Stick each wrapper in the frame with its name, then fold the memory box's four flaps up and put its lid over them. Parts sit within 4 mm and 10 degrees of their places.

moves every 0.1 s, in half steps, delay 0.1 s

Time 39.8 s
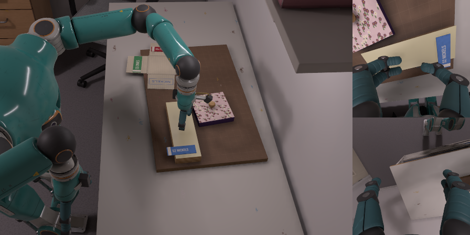C549 R448714365499600500511500599126t500425646i512574647m488574647e385672329 L516757465500600501485501401035t500527629i512474630m488474631e482701534

L493526413497462499500
L494532437498472501500
L497532459500482500500
L498528479499490498500
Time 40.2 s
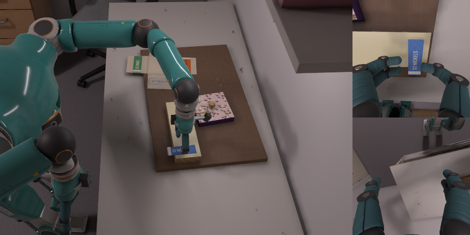C549 R448714364499600501511500599126t500425646i512574647m488574647e385672329 L515763448500600501511501401035t500527629i512474630m488474631e484703517

L500520493
L499510498
L500504500
hold
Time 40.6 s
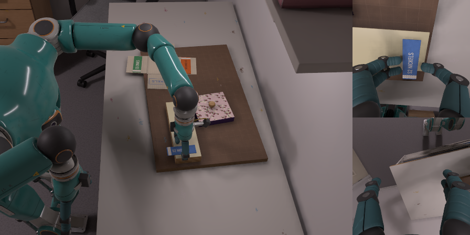C549 R448714365499600501511499599126t500425646i512574647m488574647e385672329 L515766446500600500514500401035t500527629i512474630m488474631e484706514

hold
L499504503
L497510502501502502500
L497514502
L498512501
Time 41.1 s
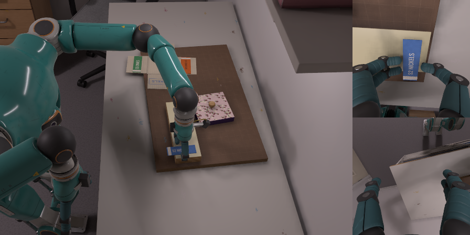C549 R448714365499600501511499599126t500425646i512574647m488574647e385672329 L515768446500600500513500401035t500527629i512474630m488474631e484706515

hold
L500502500
Lt500495500i500504500m500504500
Lt500494500i500505500m500505500
hold
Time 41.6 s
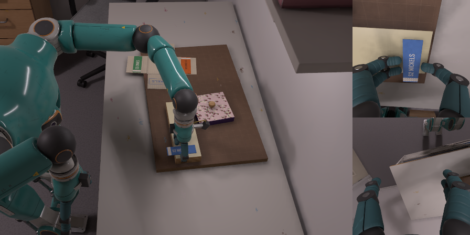C549 R448714365499600501511499599126t500425646i512574647m488574647e385672329 L515769447500600500513501401034t500526629i512475630m488474631e484707515

Lt500501500i500505500m500505500
Li500501500m500501500
Lt500500499i500502499m500502499
Lt500498499
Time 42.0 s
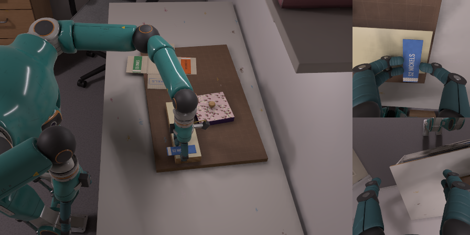C549 R448714365499600501511500599126t500425646i512574647m488574647e385672329 L514769447500600501513501401028t500524630i512479631m488479631e484707515

hold
Lt500497499i500503499m500503499
hold
Lt500497499
L500500500
L500494500
L501486502500498500500
L498474508500492500500
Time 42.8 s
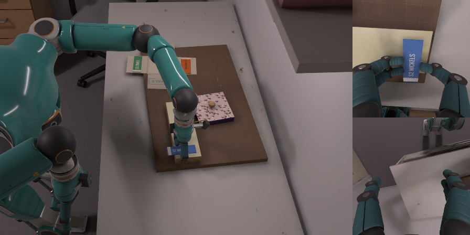C549 R448714365499600501511499599126t500425646i512574647m488574647e385672329 L515768447500600500513500401028t500524630i512479630m488479630e484707515

L495466518500484500500
L493462533500470500500
L490462550500454500500
L489468563500440500500
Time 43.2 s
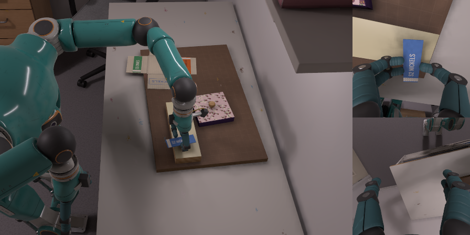C549 R448714364499600501511499599126t500425646i512574647m488574647e385672329 L513761452500600500531500405028t500524630i512479630m488479630e484703519

L487474571498432501500
L484482578498426501500
L483486583501422502500
L482490586501418502500
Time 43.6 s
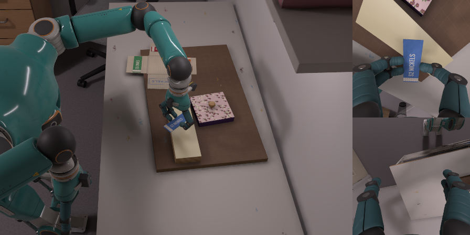C549 R448714365499600501511499599126t500425646i512574647m488574647e385672329 L510755468500600499574499433028t500524630i512479630m488479630e481699535

L482494586501418502500e468482579
L482496586501418502500
L481496584501418502500
L481500584501418502500
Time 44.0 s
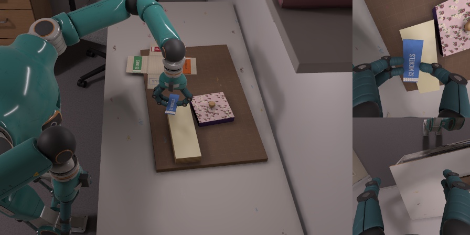C549 R448714365499600501511499599126t500425646i512574647m488574647e385672329 L506754487500600500599500489028t500524630i512479630m488479630e475696553

L484502585500418500500
L484504585500418500500
L482506586501418502500
L482510586501418502500e442488557
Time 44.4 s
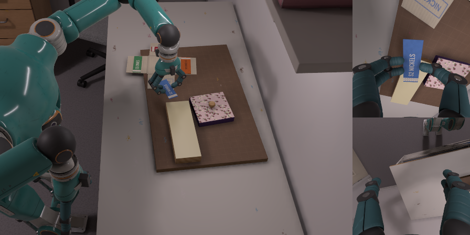C549 R448714365499600501511499599126t500425646i512574647m488574647e385672329 L502754506500600500587500550028t500524630i512479630m488479630e464695568

L482516586500418500500e440486551
L484522585500418500500
L483530583498420501500
L485540572498430501500
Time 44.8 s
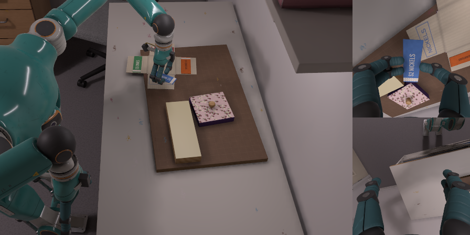C549 R448714365499600501511499599126t500425646i512574647m488574647e385672329 L498759525500600500541500591028t500524630i512479630m488479630e451692580

L488548558501444502500
L492548539503462501500
L495544522500478500500
L499532510500490500500
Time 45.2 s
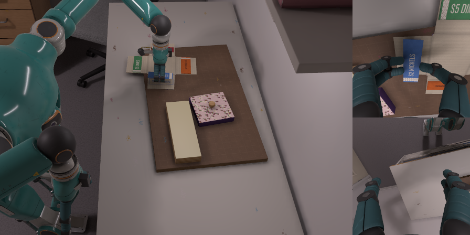C549 R448714365499600501511499599126t500425646i512574647m488574647e385672329 L496769536500600500505500600028t500524630i512479630m488479630e442694586

L501522504
hold
L500504500
hold
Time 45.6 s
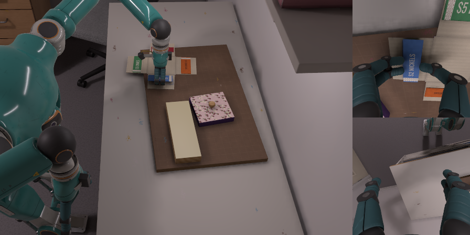C549 R448714365499600501511499599126t500425646i512574647m488574647e385672329 L496773537499600500502500600028t500524630i512479630m488479630e442695586

hold
L504508495499498498500t500495498i500504499
L507516493t500494497i500505499m500505499
L505516497t500493497
L502510499t500495498i500504499m500504499
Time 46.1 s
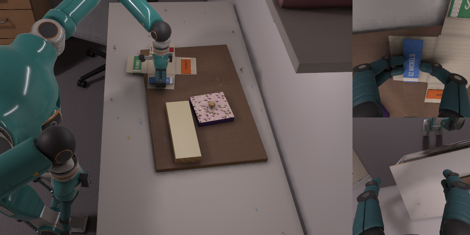C549 R448714365499600501511500599126t500425646i512574647m488574647e385672329 L497775536500600500501500600027t500524630i512479631m488479631e443696586

L500506500t500498499i500501499m500501499
Lt500501500i500499499m500499499
Lt500503500i500498500m500497500
Lt500504500i500496500m500496500
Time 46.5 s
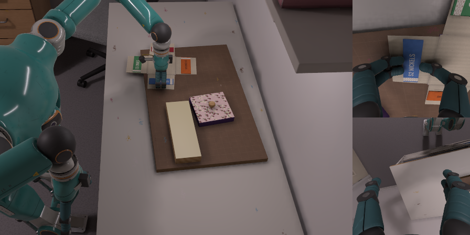C549 R448714365499600501511499599126t500425646i512574647m488574647e385672329 L497776536500600500501500600028t500524629i512479630m488479630e444696585

hold
Lt500503500
hold
hold
L500494500
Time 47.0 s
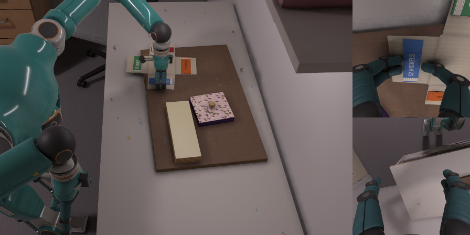C549 R448714365499600501511499599126t500425646i512574647m488574647e385672329 L497776536500600500501500600035t500528629i512476630m488475631e444696585

L501490497
L501492490497500499500t500499500i500499500
L499498484493500500500
L500506488
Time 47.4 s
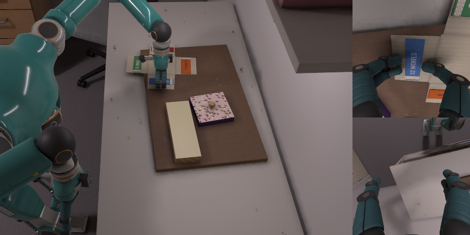C549 R448714365499600501511499599126t500425646i512574647m488574647e385672329 L497775535500600498501502600036t500528629i512475630m488475631e444696585

L499514496t500499500
L500512500
hold
Lt500500502
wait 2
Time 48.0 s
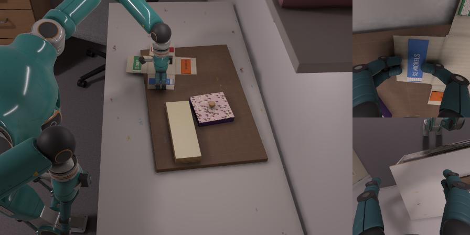C549 R448714365499600501511499599126t500425646i512574647m488574647e385672329 L497776534501600497501503600034t500526628i512474630m488475631e444696585

L499502498
L500494500t500505502i500496500m500495500
L499482513496500501500t500512507i500490505m500489505
L500468529494500499500t500511505
L500466555493500500500t500506503
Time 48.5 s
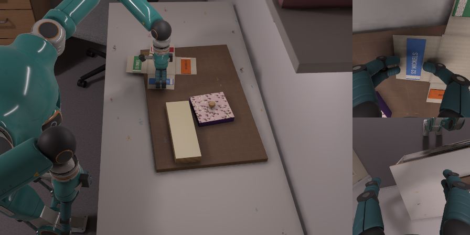C549 R449715364499600501511499599126t500425646i512574647m488574647e385672329 L497773536500600495501505600047t500533633i512469633m488469633e443696586

L502474575488500500500t500501499
L502484587486500500500t500499499
L502490590486500500500
L501496588487500502500t500500501
